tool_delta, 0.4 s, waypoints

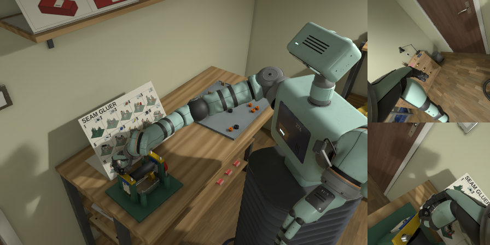R -238 834 782, -1 100 0, -86 -1 50, 17, tips 12 26 104, 21 55 106, 5 57 104. L 221 517 326, 0 100 0, 84 0 55, 81, tips 13 10 103, 18 -89 104, 3 -90 105. Base. Camera 992, 0 61 79, 100 0 0

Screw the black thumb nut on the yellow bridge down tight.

R499500500502500501509t500495500i500506500m500505500 L500500500500501501500 B500500500
